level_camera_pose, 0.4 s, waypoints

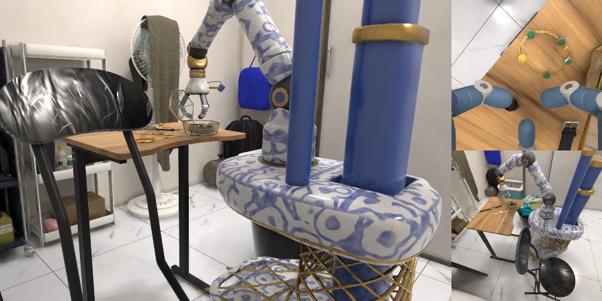R -104 148 1260, 1 100 -5, -50 -4 -87, 33, tips 0 -25 132, 21 12 133, -21 12 133. Base. Camera 875, 0 21 98, 100 -2 0
R474537565501600495450496413033t500500500i500500500m500500500 B500500500

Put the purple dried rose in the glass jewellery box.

R468538570500600499467499406033m499500500
